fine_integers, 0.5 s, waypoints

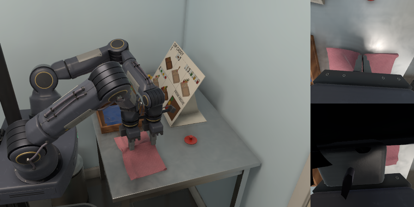R 401 -14 49, 0 -1 -100, 20 -98 1, 2. L 496 5 50, 0 0 -100, 19 -98 0, 3. Base. Camera 323 -946 900, 15 81 -56, 98 -17 2
40107,-1429,4889,31194,3129,44,194,49599,454,4973,31239,3039,16,311,0,0,0

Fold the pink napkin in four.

40235,-1365,8554,31192,3123,22,306,49521,422,8646,31250,3034,5,483,3,2,-2
